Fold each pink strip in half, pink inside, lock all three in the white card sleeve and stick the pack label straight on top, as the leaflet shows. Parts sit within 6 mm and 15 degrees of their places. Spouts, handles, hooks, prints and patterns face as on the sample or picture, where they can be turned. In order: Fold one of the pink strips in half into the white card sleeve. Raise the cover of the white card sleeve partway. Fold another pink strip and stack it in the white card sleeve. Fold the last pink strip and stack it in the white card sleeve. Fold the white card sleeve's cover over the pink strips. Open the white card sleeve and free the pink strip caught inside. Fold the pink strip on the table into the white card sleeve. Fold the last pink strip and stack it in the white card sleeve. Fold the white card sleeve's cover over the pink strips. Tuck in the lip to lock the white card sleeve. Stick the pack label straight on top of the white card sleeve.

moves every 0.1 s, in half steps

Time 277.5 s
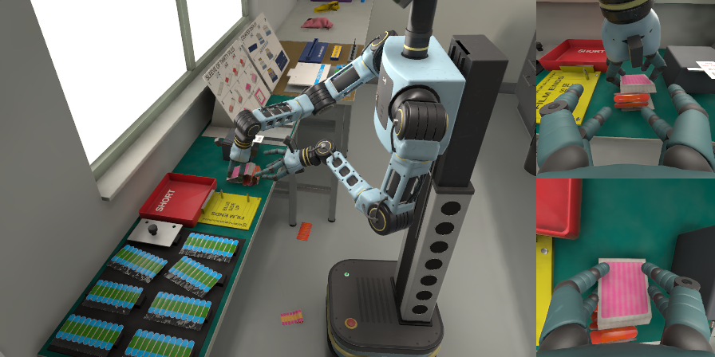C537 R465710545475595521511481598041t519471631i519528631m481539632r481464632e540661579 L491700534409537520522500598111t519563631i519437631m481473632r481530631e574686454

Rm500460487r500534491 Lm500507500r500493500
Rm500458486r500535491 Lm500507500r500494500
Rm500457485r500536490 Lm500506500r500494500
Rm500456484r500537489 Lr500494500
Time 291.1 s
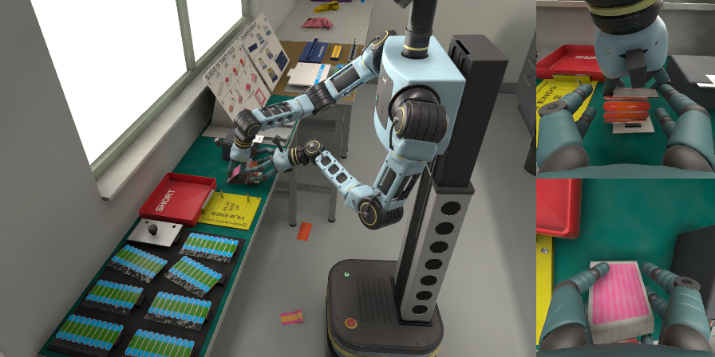C537 R465710545475595521511481597041t519471631i519528631m481528631r481472631e540661579 L481700537408534520521500598086t519551631i519449631m481449631r481551631e569685459

hold
Rr500502501
hold
Rt500500501
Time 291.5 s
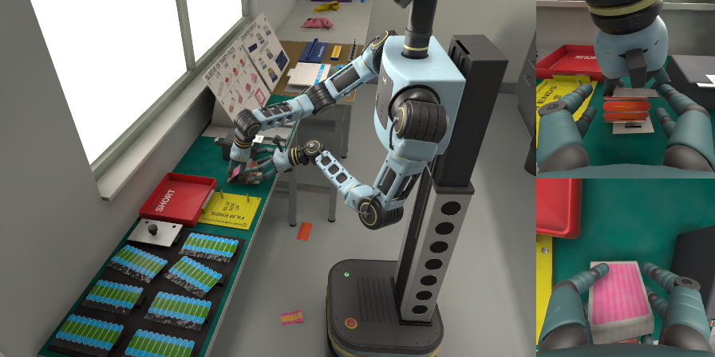C537 R465710545475595521511481598041t518471630i519528631m481528631r481471631e540661579 L481700537408534520521500598086t519551631i519449631m481449631r481551631e569685459

hold
hold
Rm500492498
hold
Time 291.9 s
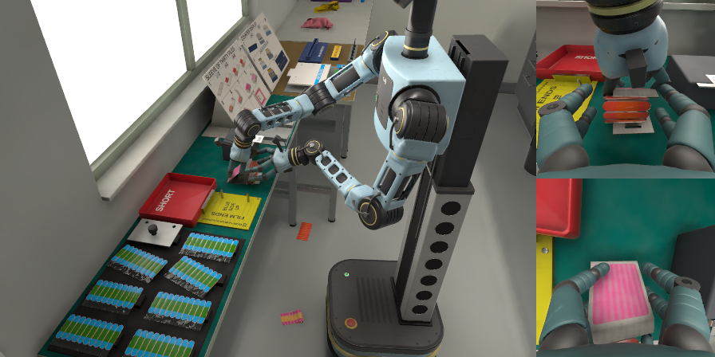C537 R465710545475595521511481598040t519472631i519528631m481528631r481471632e540661579 L481700537408534520521500598086t519551631i519449631m481449631r481551631e569685459

Rr500504499
hold
Rr500505499
hold
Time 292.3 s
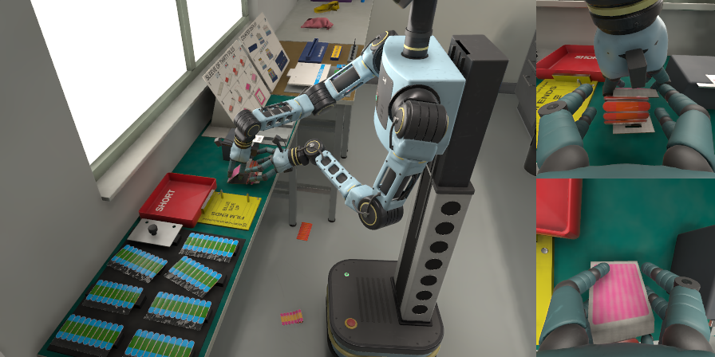C537 R465710545475595521511481598040t519472631i519528631m481528631r481472631e540661579 L481700537408534520521500598086t519551631i519449631m481449631r481551631e569685459

hold
hold
Rt499500500
hold
